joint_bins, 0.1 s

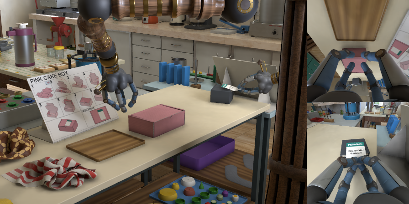R joints 96 83 -145 93 -116 -33 -38, 548 -621 84, 90 23 -37, -8 -75 -66, 1, tips 0 -10 179, 11 0 179, 0 11 178, -10 1 179. L joints 53 92 -119 106 100 -44 -91, 641 206 156, 4 -37 -93, 71 67 -24, 34, tips 0 27 179, 27 0 179, 0 -27 179, -27 0 179. Torso joints 443. Base. Camera -674 1507 734, 63 -72 -29, -75 -66 0

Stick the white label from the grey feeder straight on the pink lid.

130 132 128 133 128 128 128 0 128 128 128 128 128 128 128 128 128 128 128 128 128 128 128 128 128 128 128 45 128 128 128 128 128 128 128 128 128 128 128 128 128 128 128 128
